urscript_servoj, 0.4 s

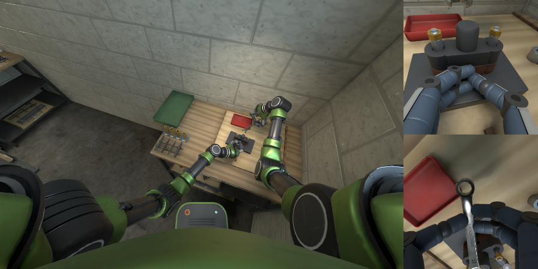R joints 19 26 82 31 -84 126, 644 -363 126, 0 -3 -100, -80 -60 2, 3, tips 0 -11 128, 12 9 131, -12 9 131. L joints -40 11 71 70 -46 26, 522 -252 55, 66 -60 -44, -67 -74 0, 0, tips 0 5 144, 12 -3 146, -12 -3 144. Torso joints 717. Base. Head 0 58. Camera 100 1 849, 53 0 -85, 0 -100 0
servoj([0.3387, 0.4571, 1.4306, 0.5430, -1.4641, 2.2076]) # right
rq_move(248) # right
set_thumb([0.000, -0.011, 0.128]) # right
set_index([0.012, 0.009, 0.131]) # right
set_middle([-0.012, 0.009, 0.131]) # right
servoj([-0.6973, 0.2004, 1.2326, 1.2139, -0.7960, 0.4598]) # left
rq_move(255) # left
set_thumb([0.000, 0.005, 0.144]) # left
set_index([0.012, -0.003, 0.146]) # left
set_middle([-0.012, -0.003, 0.144]) # left
set_torso([0.717])
set_base([0.000, 0.000, 0.0000])
set_head([-0.0003, 1.0106])

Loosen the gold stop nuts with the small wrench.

servoj([0.2762, 0.5176, 1.2636, 0.5912, -1.4229, 2.0815]) # right
rq_move(255) # right
set_thumb([0.000, 0.005, 0.116]) # right
set_index([0.012, -0.006, 0.121]) # right
set_middle([-0.012, -0.006, 0.121]) # right
servoj([-0.6975, 0.2057, 1.1990, 1.2219, -0.7974, 0.4539]) # left
rq_move(254) # left
set_thumb([0.000, 0.003, 0.144]) # left
set_middle([-0.012, -0.004, 0.146]) # left
set_torso([0.716])
set_base([0.000, 0.000, 0.0002])
